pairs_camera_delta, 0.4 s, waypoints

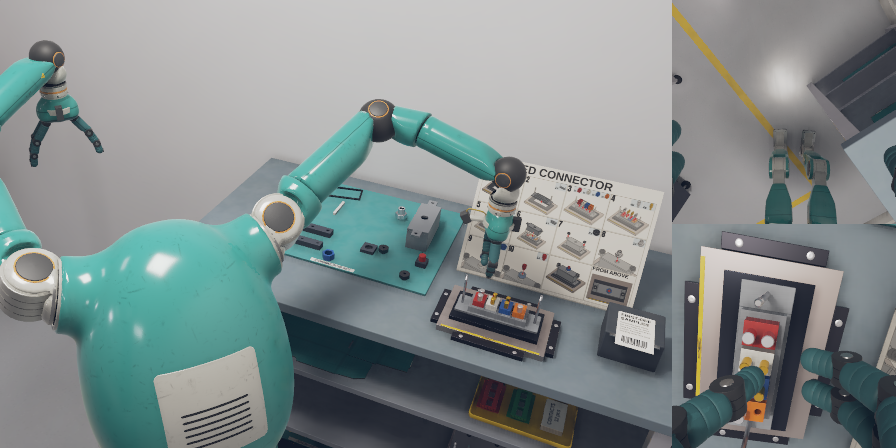R 346 93 1513, -4 84 55, 19 -53 82, 23, tips 0 -21 145, 12 19 146, -12 19 147. L -640 -169 1599, -4 84 55, 89 -22 40, 126, tips 0 75 145, 12 -74 147, -12 -74 147. Base. Camera 1031, 4 -84 -55

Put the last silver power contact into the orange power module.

R: position x=-115 y=-69 z=+55 rotation rx=+0.2 ry=-4.3 rz=-2.1 grip=-1 thumb thumb_x=+0 thumb_y=+0 thumb_z=+0 index index_x=+0 index_y=+0 index_z=+0 middle middle_x=+0 middle_y=+0 middle_z=+0 | L: position x=+0 y=+0 z=+0 rotation rx=+0.0 ry=+0.0 rz=-0.1
